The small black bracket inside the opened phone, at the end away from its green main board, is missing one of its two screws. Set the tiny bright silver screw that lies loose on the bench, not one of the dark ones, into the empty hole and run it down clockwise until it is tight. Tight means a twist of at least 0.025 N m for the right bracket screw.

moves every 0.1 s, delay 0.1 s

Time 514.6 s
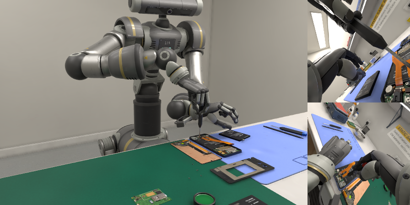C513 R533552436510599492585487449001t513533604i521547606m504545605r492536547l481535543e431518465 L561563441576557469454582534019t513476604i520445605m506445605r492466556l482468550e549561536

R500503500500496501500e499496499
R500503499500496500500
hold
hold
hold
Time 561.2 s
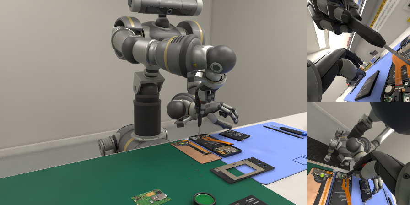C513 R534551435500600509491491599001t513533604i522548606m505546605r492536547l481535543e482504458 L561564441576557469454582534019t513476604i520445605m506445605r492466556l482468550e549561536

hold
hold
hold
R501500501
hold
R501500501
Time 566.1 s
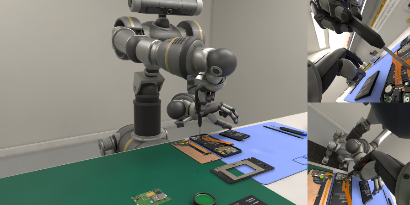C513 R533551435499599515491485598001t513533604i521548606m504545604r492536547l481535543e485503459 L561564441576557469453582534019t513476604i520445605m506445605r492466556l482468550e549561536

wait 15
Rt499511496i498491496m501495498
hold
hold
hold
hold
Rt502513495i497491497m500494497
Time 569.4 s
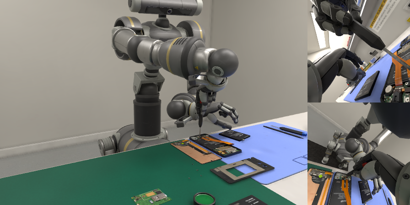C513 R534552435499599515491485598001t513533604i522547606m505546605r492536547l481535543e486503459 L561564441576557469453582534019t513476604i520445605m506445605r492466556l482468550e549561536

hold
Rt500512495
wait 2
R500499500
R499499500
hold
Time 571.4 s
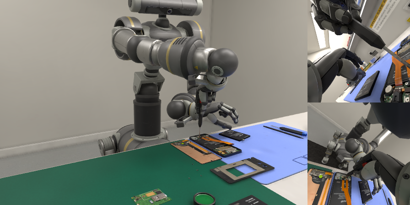C513 R534551435499599515491485598001t513533603i522547606m505546605r492536547l481535543e485503459 L561564441576557469453582534019t513476604i520445605m506445605r492466556l482468550e549561536

R500503500
R500503500
R500503500t499512496i497490496
R500503500
hold
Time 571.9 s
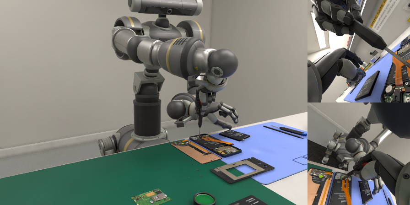C513 R534552435499599515491485598001t513533604i522547606m505546605r492536547l481535543e486504459 L561564441576557469453582534019t513476604i520445605m506445605r492466556l482468550e549561536

hold
R499503499501500499500t502513495
R498503499
R497503499501500498500
R497503499502501498500
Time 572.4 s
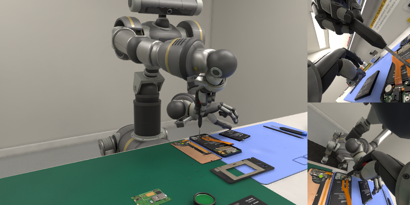C513 R534552435501599516490484598000t513533604i522547606m505546605r492536547l481535543e485504459 L561564441576557469453582534019t513476604i520445605m506445605r492466556l482468550e549561536

R498503499501504498500
R499503500500507499500
R499503500500508500500
R499503500501506500500
R500503500501496500500
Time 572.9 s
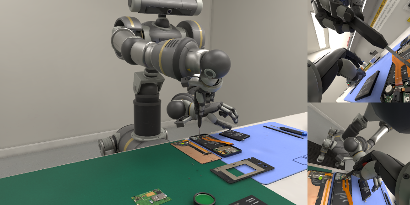C513 R533552435504599516498484599000t513533604i522547606m505546605r492536547l481535543e481505458 L561564441576557469454582534019t513476604i520445605m506445605r492466556l482468550e549561536

R501503500500485500500e520492504
R502503501500483501500e524486505
R501503500500488501500e518488504
R500503499500497500500
R499503499500507500500
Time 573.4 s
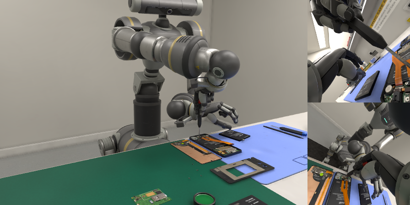C513 R533552435501598518481483597000t513534604i522547606m505546605r492536547l481535543e488501459 L561564441576557469453582534019t513476604i520445605m506445605r492466556l482468550e549561536

R499503500500510500500
R499503500500506500500
hold
R500503500
hold
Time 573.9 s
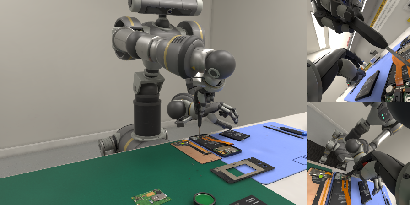C513 R533552435503598517490483598000t513534604i522547606m505546605r492536547l481535543e485500458 L561563441576557469453582534019t513476604i520445605m506445605r492466556l482468550e549561536

hold
hold
R500503500500503500500
R499503499500505500500
R499503499500507500500e491498498
R499503500500509500500
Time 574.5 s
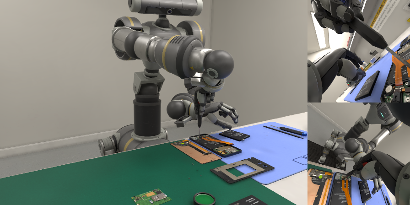C513 R533552435503598517494483598000t513534604i522547606m505546605r492536547l481535543e483500458 L561563441576557469454582534019t513476604i520445605m506445605r492466556l482468550e549561536

R499503500500509500500
hold
R500503500500493500500
R501503500500483500500
R502503500500483501500
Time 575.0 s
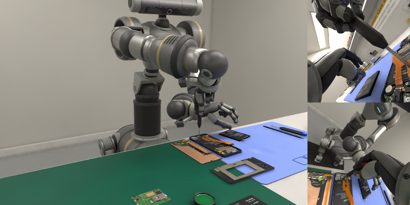C513 R533552434505598517499483599000t513534604i522547606m505546605r492536547l481535543e481500457 L561563441576557469454582534019t513476604i520445605m506445605r492466556l482468550e549561536

R501503500500490501500
R499503500500502500500
R499503500500510500500
R499503500500509500500
hold
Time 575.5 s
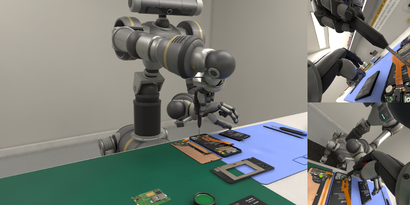C513 R533552435503598517491483598000t513534604i522547606m505546605r492536547l481535543e485500458 L561563441576557469454582534019t513476604i520445605m506445605r492466556l482468550e549561536

hold
hold
R499503500499501499500
R499503501498502499500
R499503501498505499500e487496497
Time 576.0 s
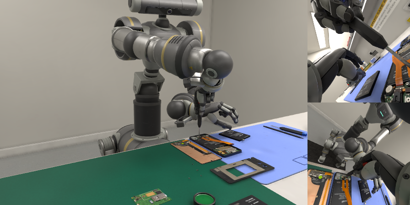C513 R533552435504599517494484599000t513534604i522547606m505546605r492536547l481535543e482500457 L561563441576557469453582534019t513476604i520445605m506445605r492466556l482468550e549561536

R500503501499508500500
R499503500500508500500
R499503500500505500500
R500503500500493500500
R501503500500482500500
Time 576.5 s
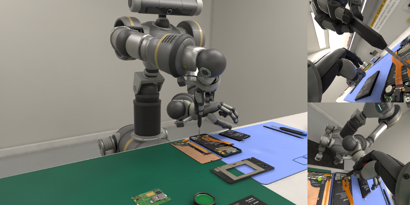C513 R533552435506599514505486599000t513534604i522547606m505546605r492536547l481535543e477499456 L561563441576557469454582534019t513476604i520445605m506445605r492466556l482468550e549561536

R502503500500483500500
R500503500500491501500
R499503500500502501500
R499503500500510500500
R499503500500509500500
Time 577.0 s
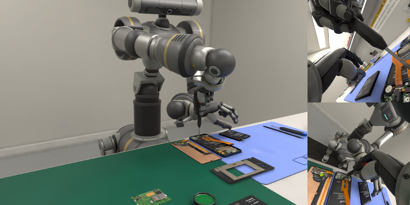C513 R533552435503599515487486598000t513534604i522547606m505546605r492536547l481535543e483499458 L561563441576557469454582534019t513476604i520445605m506445605r492466556l482468550e549561536

hold
hold
hold
hold
R499503500498502499500
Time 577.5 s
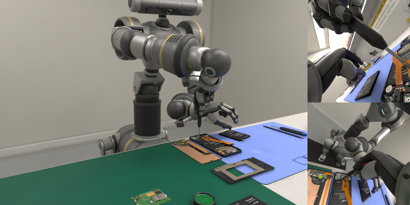C513 R533552435505599515495486599000t513534604i522547606m505546605r492536547l481535543e480499457 L561563441576557469454582534019t513476604i520445605m506445605r492466556l482468550e549561536

R499503501497504499500e487495497
R499503501498506499500
R500503500499508500500
R500503500500507500500
R499503500500504500500
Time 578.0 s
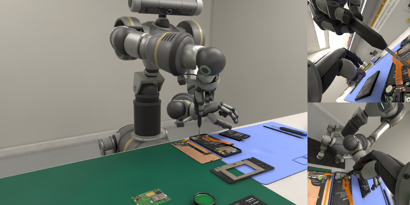C513 R533552435507599511504489599000t513534604i522547606m505546605r492536547l481535543e475498456 L561563441576557469453582534019t513476604i520445605m506445605r492466556l482468550e549561536

R500503500500495500500
R501503500500485500500
R501503500500485500500
R500503500500492501500
R499503499500502501500
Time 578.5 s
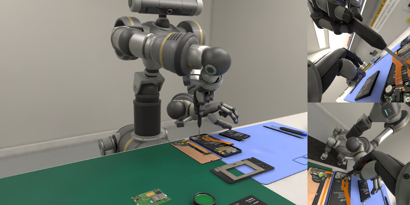C513 R533552435506599512490489599000t513533604i522547606m505546605r492536547l481535543e479498457 L561564441576557469453582534019t513476604i520445605m506445605r492466556l482468550e549561536

R500503500500509500500
R499503500
R499503500500503500500
hold
hold
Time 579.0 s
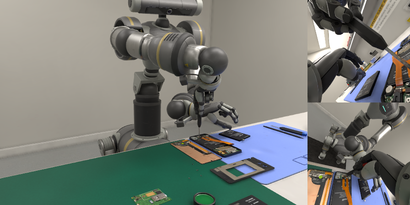C513 R533552435506599511498489599000t513533604i522547606m505546605r492536547l481535543e477499456 L561563441576557469453582534019t513476604i520445605m506445605r492466556l482468550e549561536

hold
R500503500499499500500
hold
R499503500499503500500
R499503500499508500500e489498498
R499503500500509500500
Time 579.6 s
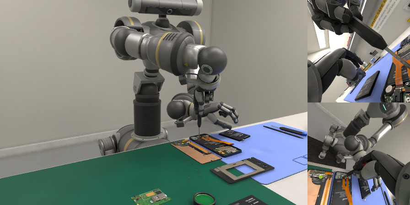C513 R533552435507599510499490600000t513533604i522547606m505546605r492536547l481535543e476498456 L561563441576557469453582534019t513476604i520445605m506445605r492466556l482468550e549561536

hold
R500503500500493500500
R501503499500482500500
R502503500500483500500
R501503500500491500500
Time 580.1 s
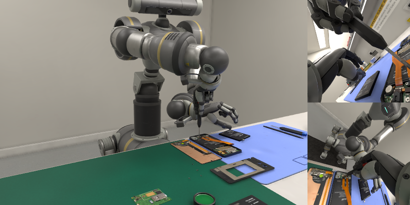C513 R533552435506599510491490599000t513533604i522547606m505546605r492536547l481535543e477498456 L561563441576557469453582534019t513476604i520445605m506445605r492466556l482468550e549561536

R499503500500502500500
R499503500500510500500
R499503500500509500500
hold
hold
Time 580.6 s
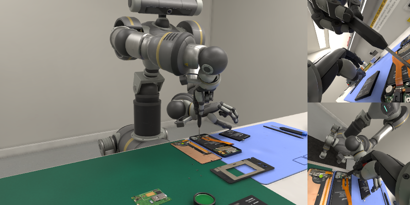C513 R533552435507599510497490599000t513533604i522547606m505546605r492536547l481535543e476498456 L561563441576557469454582534019t513476604i520445605m506445605r492466556l482468550e549561536

R500503500500499500500
hold
R500503499500503500500e497498499
R500503499501507500500e493498499
R499503500500508500500
R499503500500505500500
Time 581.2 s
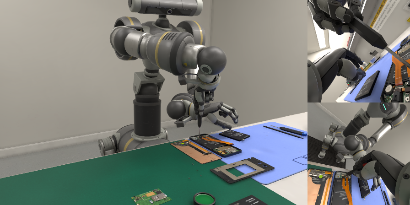C513 R533552435508599510501490599000t513533604i522547606m505546605r492536547l481535543e475498456 L561564441576557469453582534019t513476604i520445605m506445605r492466556l482468550e549561536

R500503500500494500500
R501503499500483500500
R502503500500483500500
R501503500500490500500
R499503500500502500500
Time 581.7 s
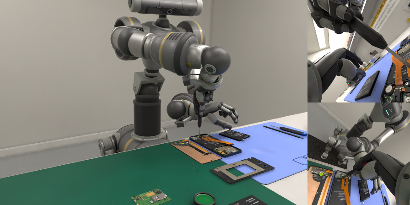C513 R533552435507599511488490599000t513533604i522547606m505546605r492536547l481535543e479498457 L561564441576557469453582534019t513476604i520445605m506445605r492466556l482468550e549561536

R499503500500510500500
R499503500500509500500
hold
hold
hold
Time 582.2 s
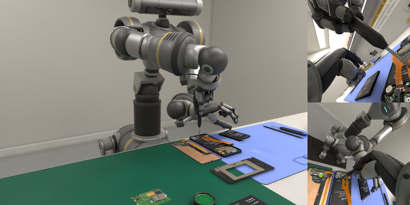C513 R533552435508599510496490599000t513533604i522547606m505546605r492536547l481535543e476498456 L561563441576557469453582534019t513476604i520445605m506445605r492466556l482468550e549561536

hold
R500503500500503500500
R500503500500507500500
R499503500500509500500e491498499
hold
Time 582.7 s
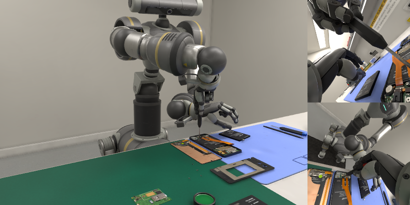C513 R533552435508599510501490600000t513533604i522547606m505546605r492536547l481535543e475498456 L561563441576557469453582534019t513476604i520445605m506445605r492466556l482468550e549561536

R500503500500493500500
R501503500500482501500
R502503500500483501500
R501503500500491500500
R499503500500502500500
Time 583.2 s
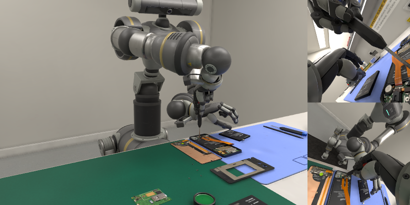C513 R533552435506599511488490599000t513533604i522547606m505546605r492536547l481535543e479498457 L561564441576557469453582534019t513476604i520445605m506445605r492466556l482468550e549561536

R499503500500510500500
R499503500500509500500
hold
hold
R500503499
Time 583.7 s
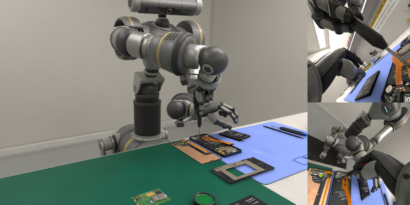C513 R533552435508599510495490599000t513533604i522547606m505546605r492536547l481535543e477498456 L561563441576557469453582534019t513476604i520445605m506445605r492466556l482468550e549561536

R500503499500501501500
R500503500500504501500
R500503500500507500500
R499503500501508500500
R499503500501505500500
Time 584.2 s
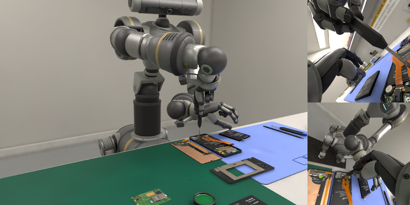C513 R533552435508599510501490600000t513533604i522547606m505546605r492536547l481535543e475498456 L561563441576557469453582534019t513476604i520445605m506445605r492466556l482468550e549561536

R500503500500494500500e508498500
R501503500500483500500
R502503500500483501500
R500503500500490501500
R499503499500502500500
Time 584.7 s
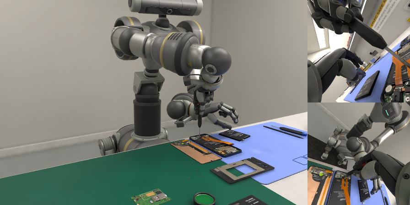C513 R534552435506599511488489599000t513533604i522547606m505546605r492536547l481535543e480498457 L561564441576557469453582534019t513476604i520445605m506445605r492466556l482468550e549561536

R499503499500510500500
R499503500500509500500
hold
hold
R501503500500501501500
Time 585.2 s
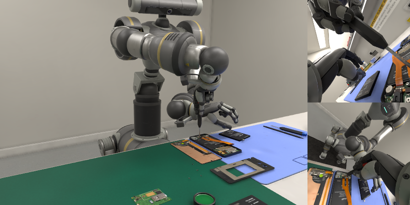C513 R533552435507599511496490599000t513533604i522547606m505546605r492536547l481535543e477498456 L561563441576557469454582534019t513476604i520445605m506445605r492466556l482468550e549561536

R501503500501502502500
R500503500501504501500
R499503500500507500500
R499503500500509500500
R500503500
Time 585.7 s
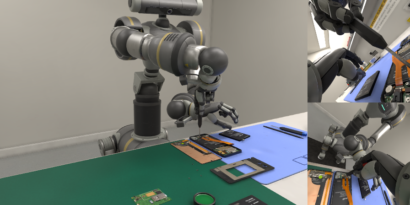C513 R533552435506599511502489599000t513533604i522547606m505546605r492536547l481535543e476499456 L561563441576557469453582534019t513476604i520445605m506445605r492466556l482468550e549561536

R500503500500493500500
R501503500500482500500e522498504
R501503500500483501500
R501503499500491501500
R499503499500502500500
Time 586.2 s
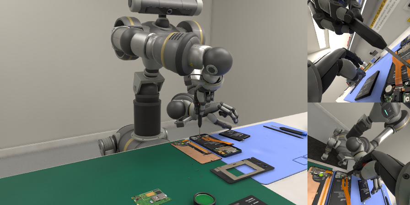C513 R534552435505599512489489599000t513533604i522547606m505546605r492536547l481535543e481498457 L561564441576557469453582534019t513476604i520445605m506445605r492466556l482468550e549561536

R499503500500510500500
R499503500500509500500
hold
hold
hold
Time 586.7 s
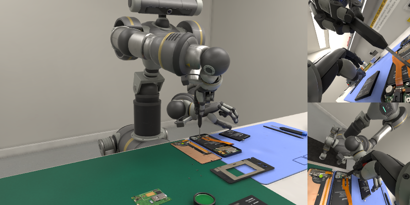C513 R533552435506599511497489599000t513533604i522547606m505546605r492536547l481535543e479498457 L561563441576557469454582534019t513476604i520445605m506445605r492466556l482468550e549561536

hold
R499503500
hold
R499503500500504499500
R499503500500508499500
R499503500500508500500
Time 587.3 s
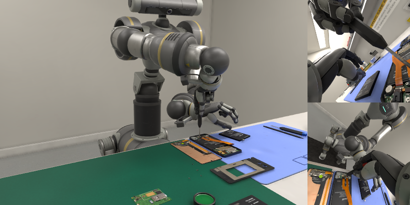C513 R533552435506599511499489599000t513533604i522547606m505546605r492536547l481535543e477498456 L561563441576557469453582534019t513476604i520445605m506445605r492466556l482468550e549561536

R500503500500505500500
R500503500500493500500
R500503500500482500500
R502503500500483501500
R501503500500491501500
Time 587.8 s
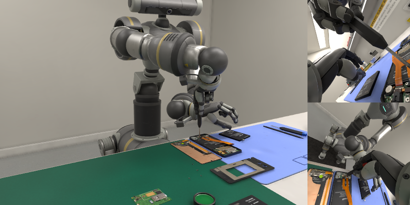C513 R533552435506599511494489599000t513533604i522547606m505546605r492536547l481535543e478499457 L561563441576557469454582534019t513476604i520445605m506445605r492466556l482468550e549561536

R499503500500502500500
R499503500500510500500e488498497
R499503500500509500500
hold
hold
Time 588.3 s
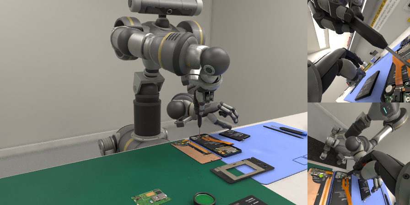C513 R533552435506599511496489599000t513533604i522547606m505546605r492536547l481535543e478498456 L561563441576557469453582534019t513476604i520445605m506445605r492466556l482468550e549561536

R500503499501501501500
R500503499502501501500
R500503499502504501500
R500503500501508500500
R499503500500509500500
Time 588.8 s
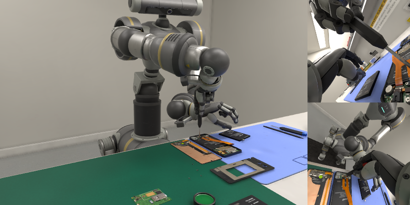C513 R533552435506599513499487599000t513533604i522547606m505546605r492536547l481535543e478499457 L561564441576557469453582534019t513476604i520445605m506445605r492466556l482468550e549561536

hold
R501503500500493500500
R501503500500482500500
R501503500500483501500
R500503500500491501500
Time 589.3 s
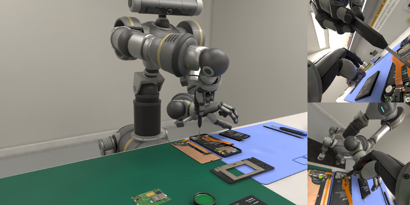C513 R533552435505599513495487599000t513533604i522547606m505546605r492536547l481535543e480499457 L561563441576557469453582534019t513476604i520445605m506445605r492466556l482468550e549561536

R499503500500502500500
R499503500500510500500
R499503500500509500500
hold
hold
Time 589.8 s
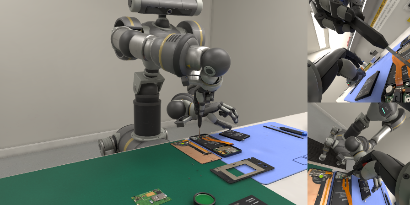C513 R533552435505599513497487599000t513533604i522547606m505546605r492536547l481535543e479499457 L561563441576557469454582534019t513476604i520445605m506445605r492466556l482468550e549561536

R500503500500501500500
R500503501500502499500e496498499
R499503501500505499500e492497498
R499503500500508500500
R499503500500508500500
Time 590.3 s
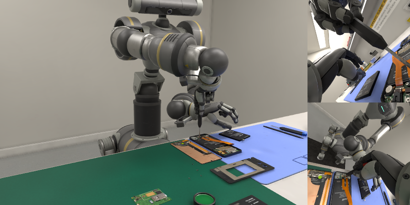C513 R533552435507599513501487599000t513533604i522547606m505546605r492536547l481535543e477498456 L561563441576557469454582534019t513476604i520445605m506445605r492466556l482468550e549561536

R500503500500505500500
R500503500500493500500
R501503500500482500500
R502503500500483501500
R500503500500491501500
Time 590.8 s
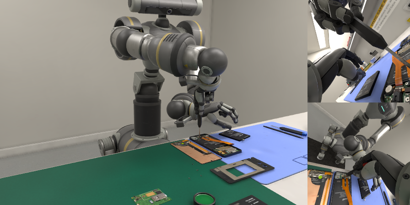C513 R533552435507599513496488599000t513533604i522547606m505546605r492536547l481535543e479499457 L561563441576557469453582534019t513476604i520445605m506445605r492466556l482468550e549561536

R499503500500502500500
R499503500500510500500
R499503500501509500500
hold
hold
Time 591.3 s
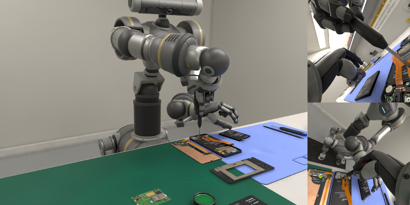C513 R533552435506599513498487599000t513533604i522547606m505546605r492536547l481535543e478499457 L561563441576557469454582534019t513476604i520445605m506445605r492466556l482468550e549561536

R500503500
hold
hold
R500503500500497500500
R499503500501496499500
R500503500501501499500
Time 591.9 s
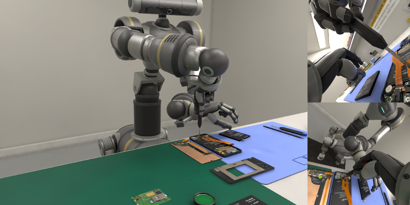C513 R533552435507599513498487599000t513534604i522547606m505546605r492536547l481535543e479499457 L561563441576557469454582534019t513476604i520445605m506445605r492466556l482468550e549561536

R499503499501506500500
R499503500500508500500
hold
R500503500500493500500e510498502
R501503500500482500500
